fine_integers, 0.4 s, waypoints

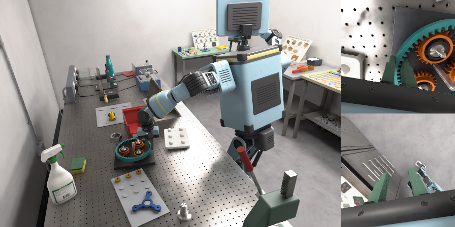R 367 -250 365, 19 -1 -98, -69 -72 -12, 41. L 37 690 49, -1 -1 -100, 51 86 -1, 13. Base. Camera -991 1171 833, 76 -46 -46, -54 -84 -5
36721,-25009,36545,-28446,11598,-2743,4134,3729,69018,4945,-8311,-30251,194,1306,0,0,0

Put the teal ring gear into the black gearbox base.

36720,-25008,36541,-28447,11599,-2743,4134,3734,69004,3336,-8319,-30265,132,659,-6,6,2
